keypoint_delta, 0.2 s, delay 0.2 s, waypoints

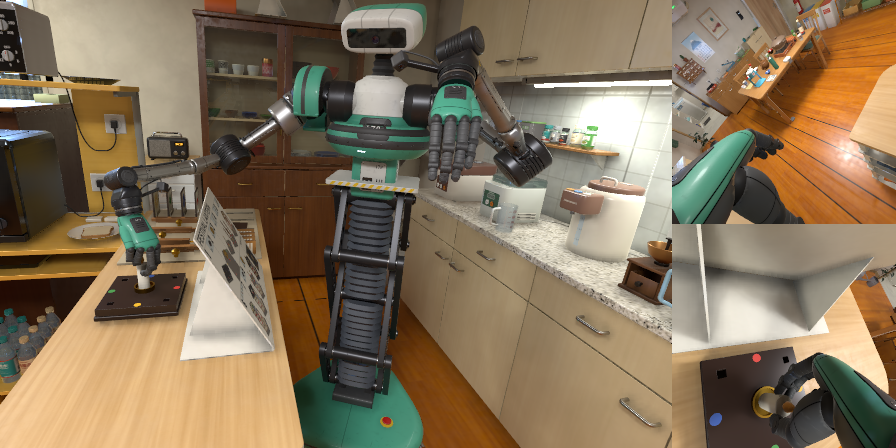R -464 428 867, -28 95 14, 79 31 -53, 21, tips 14 28 124, 24 64 125, 6 66 124, -10 41 57, -21 40 52. L 173 99 624, 0 100 0, 23 0 97, 96, tips 15 12 123, 21 -106 124, 4 -106 125, -13 -107 122, -28 -104 102. Base. Camera 1367, 2 32 95, 100 -6 0

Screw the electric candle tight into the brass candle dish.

R475500480580505543519496536t502510497i499495499m500497500r500500500l500502498 L500500500500500500500499500 B500500500
